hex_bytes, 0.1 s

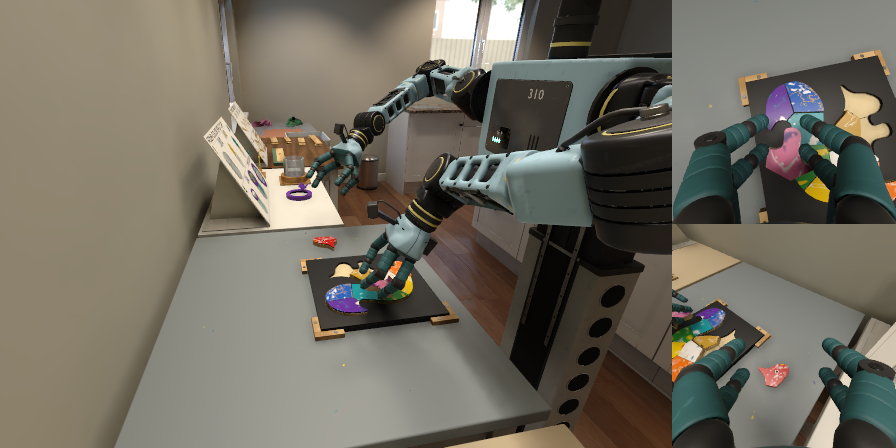R -21 263 850, -52 57 -63, -77 0 64, 79, tips 19 -48 131, 19 48 131, -19 48 131, -19 -48 131. L 72 349 534, -51 86 1, 3 1 100, 31, tips 19 24 131, 19 -24 131, -19 -25 131, -19 24 131. Base. Camera 422, 0 41 91, 100 -1 0

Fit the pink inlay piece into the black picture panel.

80080080080080080049A80080080080080080080080080080080080082D89781C74E7FC927B7D800800800800800800800800800800800800800800800
